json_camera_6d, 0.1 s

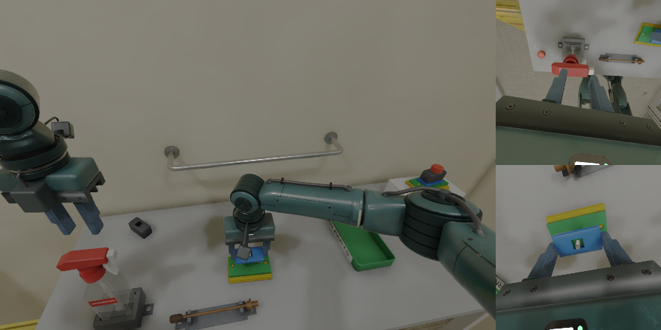R 3 221 595, 0 79 61, -99 7 -8, 71. L -272 99 385, 1 81 58, 100 -1 0, 36. Base. Head 0 37. Camera 1405, 0 -80 -60
{"right": {"position": [0.003, 0.221, 0.595], "rotation": [0.107, 0.605, -0.789, -0.994, 0.069, -0.082], "gripper": 0.071}, "left": {"position": [-0.272, 0.099, 0.385], "rotation": [-0.008, -0.583, 0.812, 1.000, -0.013, 0.001], "gripper": 0.036}, "base": [0.000, 0.000, 0.000], "head": [-0.002, 0.640]}

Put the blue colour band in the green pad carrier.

{"right": {"position": [0.003, 0.236, 0.606], "rotation": [0.108, 0.605, -0.789, -0.994, 0.069, -0.083], "gripper": 0.061}, "left": {"position": [-0.272, 0.099, 0.385], "rotation": [-0.008, -0.583, 0.813, 1.000, -0.013, 0.001], "gripper": 0.036}, "base": [0.000, 0.000, 0.000], "head": [0.000, 0.640]}
